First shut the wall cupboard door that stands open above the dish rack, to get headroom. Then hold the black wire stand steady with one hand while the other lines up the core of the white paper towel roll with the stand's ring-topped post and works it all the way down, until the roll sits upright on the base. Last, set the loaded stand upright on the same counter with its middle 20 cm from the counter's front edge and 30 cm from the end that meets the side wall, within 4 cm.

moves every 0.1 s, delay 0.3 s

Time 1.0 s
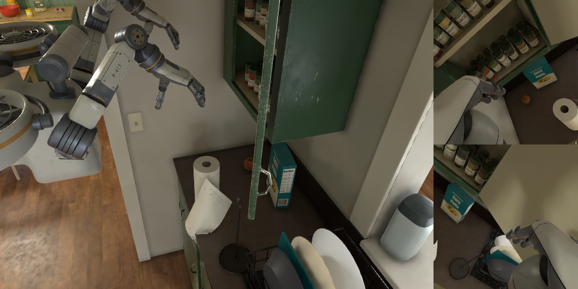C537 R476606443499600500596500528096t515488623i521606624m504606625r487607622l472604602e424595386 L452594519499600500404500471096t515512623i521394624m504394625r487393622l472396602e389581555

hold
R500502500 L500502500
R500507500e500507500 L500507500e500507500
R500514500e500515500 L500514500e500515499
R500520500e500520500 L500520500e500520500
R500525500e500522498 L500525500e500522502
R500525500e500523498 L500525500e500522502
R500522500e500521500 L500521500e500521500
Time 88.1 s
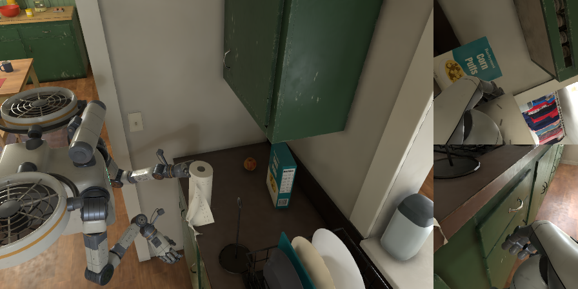C537 R456810462551582525545500411057t515510624i521583625m504583625r488583622l472585609e392771412 L483728506559468426421498439086t514507624i520405626m503407627r487407623l471394601e376771541

R528464485501493502500t500507500i500496500m500499500e522492481 L526491500512499508500
R531460484501492501500t500499500i499500500e526490479 L525493500513500510500
R532459483502492501500i500501500e527489481 L522496501514500511500
R532460484502491502500e527489483 L520499501514500510500
R532459486501491501500e529487485 L519499500513500510500
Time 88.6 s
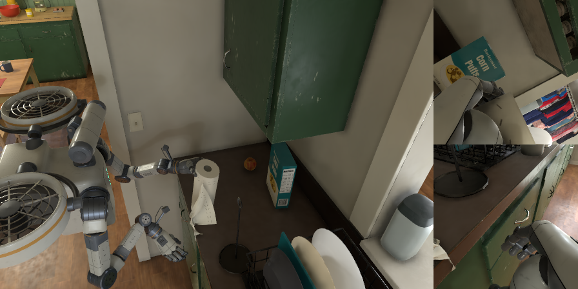C537 R464799457547583530551502414051t515515624i521580625m504581625r488581622l472583609e398769406 L492726506561483423422500438086t515507624i520405626m503407627r487407623l471394601e387766547

R531459487501491501500e529485487 L517502501513501511500
R530458486502490501500e528483487 L514504502513504511500
R529457486502490501500e527481488 L510507504512507510500
R528456487502489500500e526480489 L506510506511508510500
R527456487502488500500e525479490 L505511507510508510500t499472503r501504501
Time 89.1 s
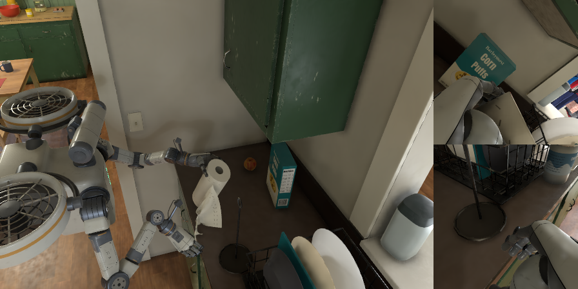C537 R484775449538583540565506425052t515514624i521581625m504580625r488581622l472583609e416760396 L503727506560518422421500439086t515507624i520405626m503407627r487407623l471394601e404750559

R526455487503487500500e524478491 L505513507511509511500
R525454487503487499500e522477492 L505517507511509512500
R523454486504486499500 L503521510511509513500t494472503i500511501r500501500
R521453486505486498500 L501526512511509513500
R520452486506485497500 L500528514511510512500t489473502
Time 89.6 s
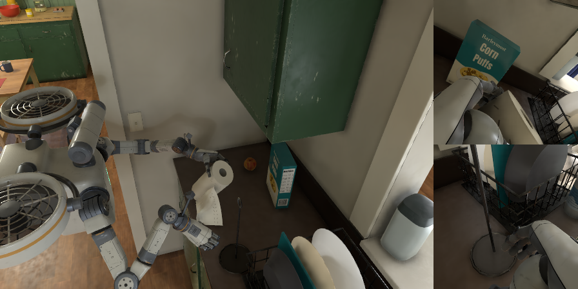C537 R498750442528581551580510441052t515514624i521581625m504580625r488581622l472583609e430748391 L506731509542542420412496452086t520507625i520405626m505407627r488408623l471394601e409735566

R519453486506485497500 L499529515510511512500t485473502
R517455486507485496500 L498529515510511512500t482473502i502513502r500499499
R515458487508485495500 L497528515510512511500t480473501m501516498r500500499
R513461488508485495500 L496527515510512511500
R513465490507485496500 L495528517510510510500t477471501i503516502r500502499
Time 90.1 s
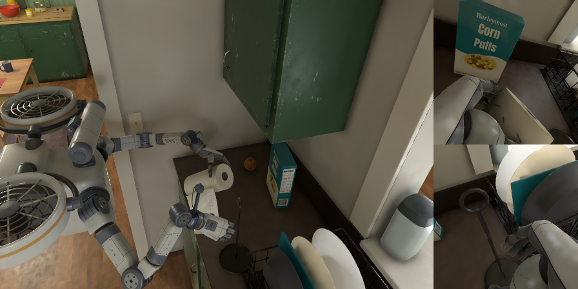C537 R509725434515574565593512465052t515514624i521581625m504580625r488581622l472583609e440736389 L506741515517562423407484466086t527505625i520402625m504407627r488408623l471394601e414728566

R514469492507485496500 L492531521511509508500
R515475493508486496500 L491531523511508507500m501514499r500503500
R516479492509486496500 L493525522510506505500t482471499i502518501r500504500
R517487492509486496500 L493524519510505506500t508483497i498513499m499506498r500504500l501500500
R518493494508488496500 L493523519510504506500t511523499i498496499m499505500r500504500l501502502
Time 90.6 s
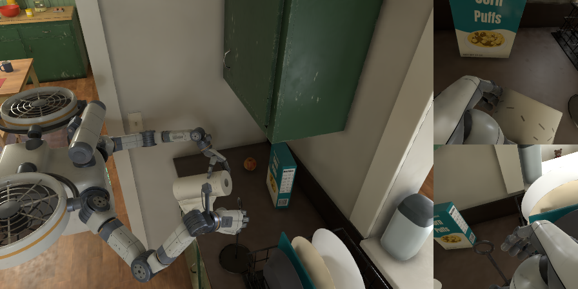C537 R516705428500563578600507494052t515514624i521581625m504580625r488581622l472583609e449723393 L503754524493575434407470476061t512491627i522410626m505419626r488410622l471394601e418725564

R513498497506492497500 L495517515507503504500t509516499i499504499m499505500r500505500
R506501499 L498508507503502502500t503502499i500507499m500504501r500505500
Lt501505499i500505500m500505500r500505500l500502502
Lt500498500i500506500m500505500r500505500l500502501
Lt500496500i500505500m500505500r500505500l500503502
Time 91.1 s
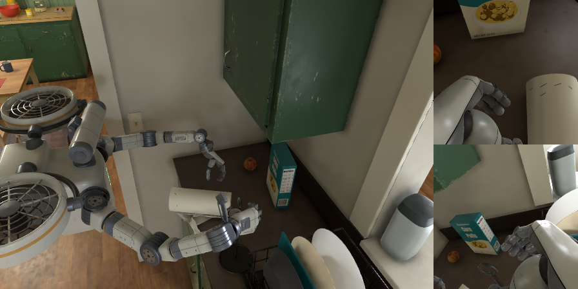C537 R523699426487552584599501515052t515514624i521581625m504580625r488581622l472583609e454713398 L499765534481582446409465478052t514489626i521418626m504426625r488415622l472396602e419724563

R500500500500500500500 Lt500497500i500506500m500505500r500505500l500505502
Lt500496500i500506500m500505500r500505500l500504502
Lt500495500i500506500m500505500r500505500l500502501
Li500506500m500505500r500505500l499495498
Lt500494500i500506500m500505500r500505500l500503501
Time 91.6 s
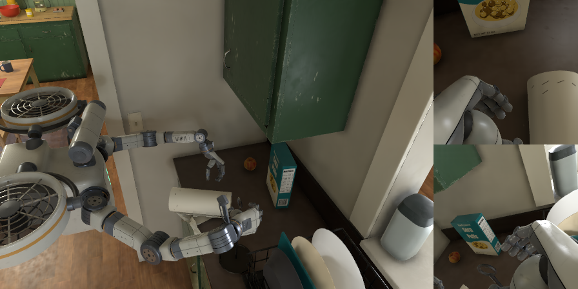C537 R524699425487552584599501515052t515514624i521581625m504580625r488581622l472583609e454713398 L499765534480582447409464479036t515483625i521430626m504434625r488423622l473401605e419724563

Lt500494500i500506500m500505500r500505500l500504502
Lt500494500i500506500m500505500r500505500l500505502
Lt500493500i500507500m500506500r500505500l500506502
Lt500493499i500507499m500506499r500505500l500504501
Lt500494499i500507499r500505500l500508501
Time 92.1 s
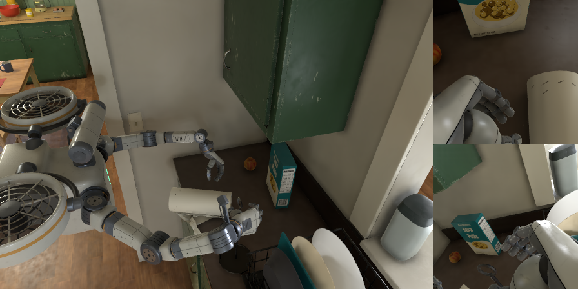C537 R524699425487552584599501515052t515514624i521581625m504580625r488581622l472583609e454713398 L499765534480582447409465479021t515477625i521439626m504442626r488431622l473406607e419724563

Lt500494500m500503500r500505500l500506500
Lt500496500i500502500r500505500l500505500
Lt500496500r500505500l500505500
Lt500505499i500488500m500485501r500495500l499512501
Lt500516500i500474501m500475502r500482500l500504500
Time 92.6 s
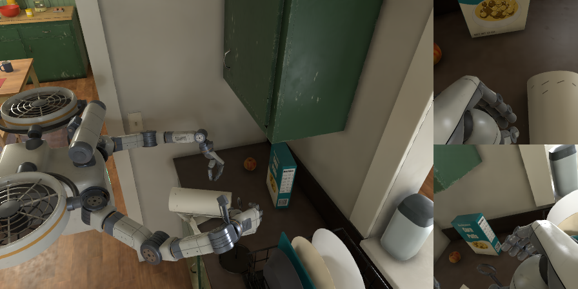C537 R524699425487552584599501515052t515514624i521581625m504580625r488581622l472583609e454713398 L499765534480582447409465479002t515466625i521449625m504449625r488440622l473416609e419724563

Lt500524501i500464500m500465501r500474500l500489500
Lt500535500i500465500m500468499r500469501l500478497
Lt500534498i500463495m500463496r500466497l499472489
Lt500535492i500463487m500466490r500461488l498470481
Lt502530487i500471485m500467483r500467484l498473479
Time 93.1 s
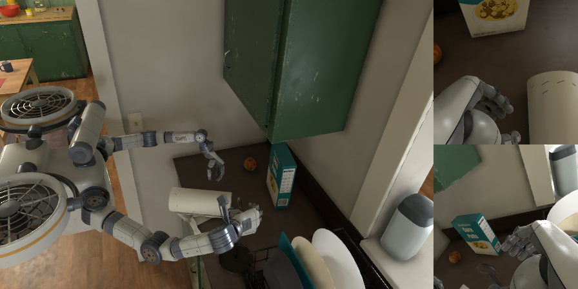C537 R524699425487552584599501515052t515514624i521581625m504580625r488581622l472583609e454713398 L499765534480582447409465479048t515483625i521420626m504420627r488421622l472415610e419724563

Lt501524486m500479486
Lt499515488i500492494
Lt498506493i500494495m500495496r500495496
Lt499502496l499497496
Lt500501498
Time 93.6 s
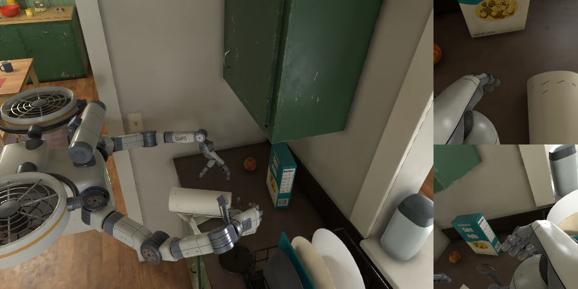C537 R524699425487552584599501515052t515514624i521581625m504580625r488581622l472583609e454713398 L499765534480582447409465479096t517529614i521376612m504374612r488374609l471380590e419724563

L500500500500499500500t500499500i500501500m500501501r500500501
L499499498502496500500t500499501r500501501
L497498495504493500500i500501501
L496497492506490499500
L496496491507487499500
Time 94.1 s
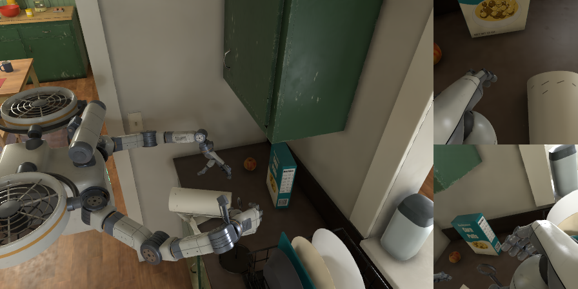C537 R524699425487552584599501515052t515514624i521581625m504580625r488581622l472583609e454713398 L499765534481582447409465478096t515536606i521371607m504370608r488369605l471379588e419724563

L496496491508485499500
L496496490508485499500
L496496490508485499500
L496496490508486499500
L496496490508486499500
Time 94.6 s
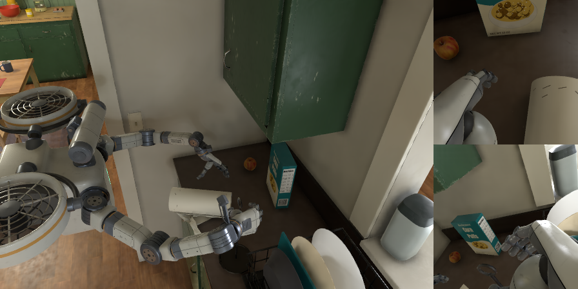C537 R524699425487552584599501515052t515514624i521581625m504580625r488581622l472583609e454713398 L498764530494589455416471453096t515535608i521372608m504371609r488371606l471379588e417724565

L496497488508485499500
L495499486507485499500
L494501484507486499500
L493502483508486499500
L493503483508485499500
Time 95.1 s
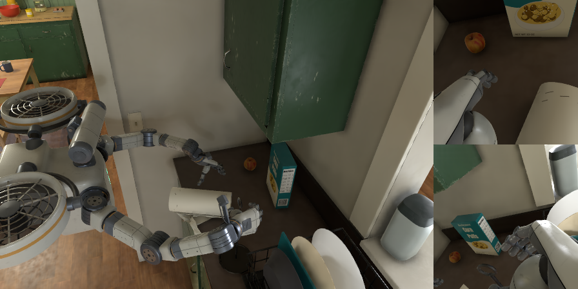C537 R524699425487552584599501515052t515514624i521581625m504580625r488581622l472583609e454713398 L496762526506595468430481431096t515535608i521372608m504371609r488371606l471379588e420723562

L493504483508485499500e515498476
L493504482508485499500e515497474
L493504482508486499500e515495472
L493504482508486499500e514493471
L494504482508485499500e513491468
